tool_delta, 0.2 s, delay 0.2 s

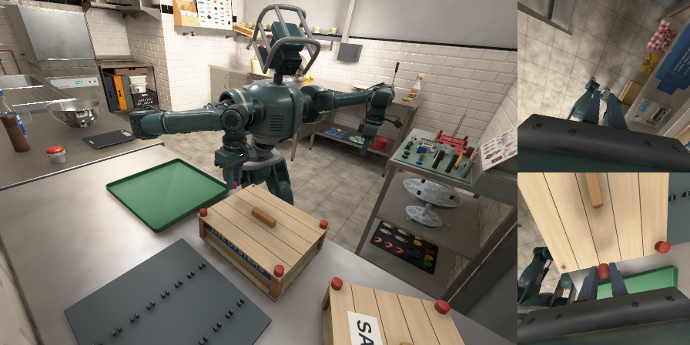R -47 403 605, 0 100 -2, -66 -1 -75, 21. L 458 377 859, 0 100 0, -49 0 -87, 14. Base. Camera 543, 4 51 86, 100 -8 0

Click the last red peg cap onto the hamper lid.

R503420497501500500479 L500500500 B500500500
